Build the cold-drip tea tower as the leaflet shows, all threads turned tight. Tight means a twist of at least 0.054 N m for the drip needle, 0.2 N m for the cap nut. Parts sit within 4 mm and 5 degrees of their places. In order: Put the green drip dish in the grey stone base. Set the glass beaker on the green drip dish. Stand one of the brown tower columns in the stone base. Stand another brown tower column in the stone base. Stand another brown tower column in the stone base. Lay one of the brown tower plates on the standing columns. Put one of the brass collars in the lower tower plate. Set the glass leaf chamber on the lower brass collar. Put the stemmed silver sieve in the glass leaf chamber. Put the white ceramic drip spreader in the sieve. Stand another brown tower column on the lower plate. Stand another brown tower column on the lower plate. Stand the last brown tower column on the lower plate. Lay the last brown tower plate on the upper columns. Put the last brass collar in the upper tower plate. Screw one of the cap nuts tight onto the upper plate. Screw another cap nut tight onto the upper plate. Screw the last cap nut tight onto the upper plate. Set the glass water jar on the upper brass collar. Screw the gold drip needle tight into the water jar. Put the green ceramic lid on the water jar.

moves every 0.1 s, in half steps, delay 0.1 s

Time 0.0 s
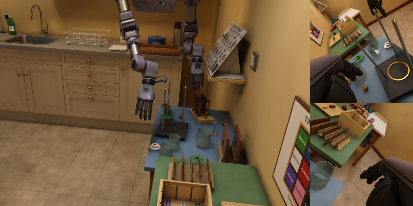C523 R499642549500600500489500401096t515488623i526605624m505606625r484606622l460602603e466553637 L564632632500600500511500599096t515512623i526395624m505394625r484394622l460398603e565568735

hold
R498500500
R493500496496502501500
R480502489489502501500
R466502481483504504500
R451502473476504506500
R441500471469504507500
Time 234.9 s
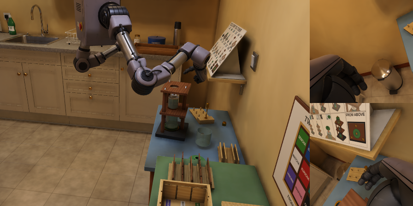C523 R553606598449557564585544528069t515505624i524589625m505589625r489540566l473538559e490588512 L473633715500600506408502461030t515476625i523430625m505431625r489460566l473463559e387615664

B493568471
B493569471
B493568471
B494567471
B494564473
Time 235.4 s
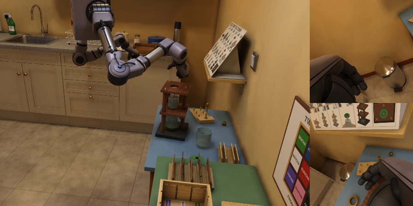C523 R532606616456557570588544518069t515505624i524589625m505589625r489540566l473538559e460588538 L465633742501600506404502471030t515476625i523430625m505431625r489460566l473463559e375615700

B494560474
B494555476
B495547480
B495539484
B496531487
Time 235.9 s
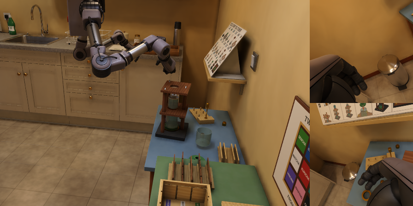C523 R517606634463557573589544510069t515505624i524589625m505589625r489540566l473538559e438588562 L462633765501600506402502480030t515476625i523430625m505431625r489460566l473463559e368615732

R500500498 B497522490
B499513494
hold
hold
hold
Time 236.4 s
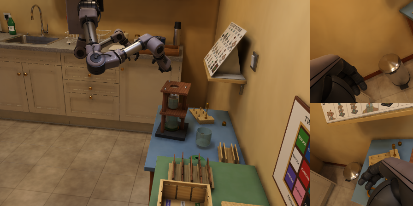C523 R512606640465557574589544507069t515505624i524589625m505589625r489540566l473538559e431588571 L461633773501600505401502483030t515476625i523430625m505431625r489460566l473463559e366615743

hold
hold
hold
R500514506496494491500
R500530516490486483500
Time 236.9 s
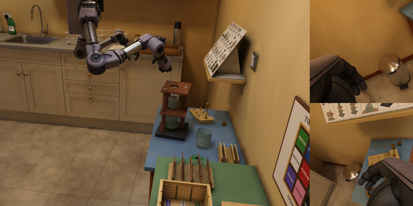C523 R512606639465557574589544508069t515505624i524589625m505589625r489540566l473538559e431588571 L461633772501600505401502483030t515476625i523430625m505431625r489460566l473463559e366615742

R499544531487482478500
R500550535485482476500
R500556535484482475500
R503560536482480475500
R506566534479480476500
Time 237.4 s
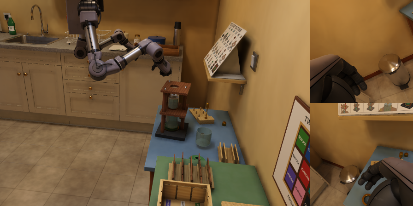C523 R512618646468572562594528517069t515505624i524589625m505589625r489540566l473538559e429604589 L461633772501600506401502483030t515476625i523430625m505431625r489460566l473463559e366615742

R509570531479482478500
R513574532477482478500
R515574532477482478500
R519574532476482480500
R522580528474482479500
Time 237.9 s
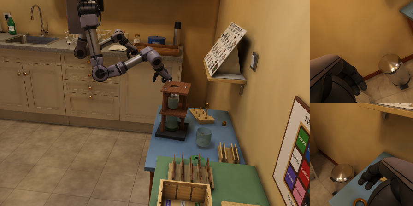C523 R515637654475588541595513530069t515505624i524589625m505589625r489540566l473538559e427615617 L461633772501600506401502483030t515476625i523430625m505431625r489460566l473463559e366615742

R529580526474482479500
R532578522476482480500
R534580521478480480500
R534580519480478481500
R533582515480476481500
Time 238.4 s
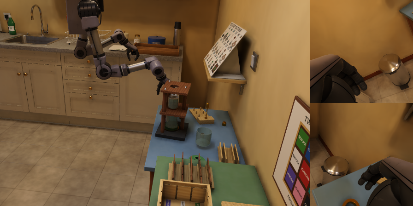C523 R522657659485597519590505543069t515505624i524589625m505589625r489540566l473538559e429616636 L461633772501600506401502483030t515476625i523430625m505431625r489460566l473463559e366615742

R530580512482476481500
R521568507485480484500
R516552504489484487500
R508528502494492492500
hold
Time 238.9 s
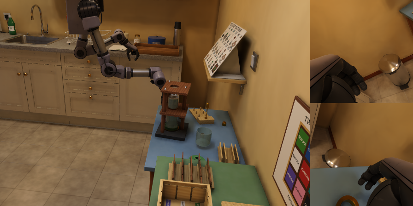C523 R530678662499600501579500562069t515505624i524589625m505589625r489540566l473538559e435614641 L461633772501600506401502483030t515476625i523430625m505431625r489460566l473463559e366615742

R500500498
hold
hold
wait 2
R500500498
hold
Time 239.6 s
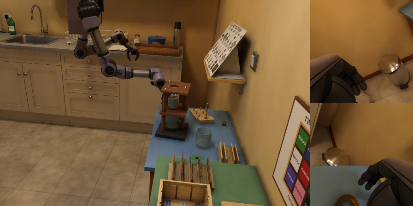C523 R531679662500600500578500562069t515505624i524589625m505589625r489540566l473538559e435614642 L461633772501600505401502483030t515476625i523430625m505431625r489460566l473463559e366615742

hold
hold
R500526502
R500550502
R500556502
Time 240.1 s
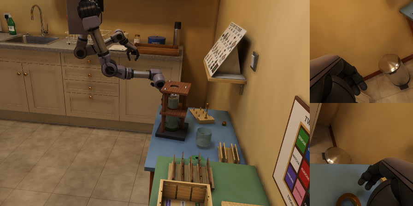C523 R531681662500600500578500562069t515505624i524589625m505589625r489540566l473538559e436614642 L461633772501600505401502483030t515476625i523430625m505431625r489460566l473463559e366615742

R500544500
R500526498
hold
hold
Rt500504500i500498500m500498500
Rt500507500i499495500m500495500
